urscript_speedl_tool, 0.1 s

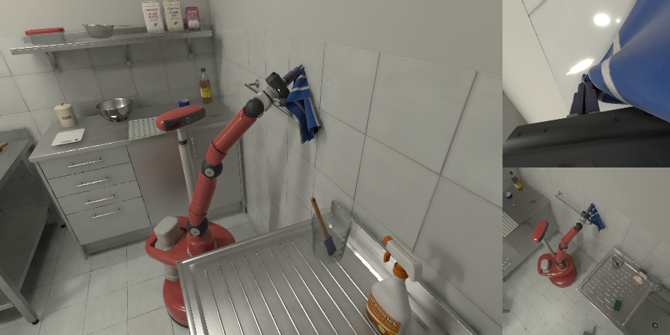R 169 257 1143, 78 -56 28, 52 83 19, 2. Camera 1641, -3 52 85, 100 5 0

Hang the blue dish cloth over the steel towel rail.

speedl(in_tool([-0.211, -0.016, 0.025, 0.12, -0.24, 0.18]), a=5)
rq_move(253)
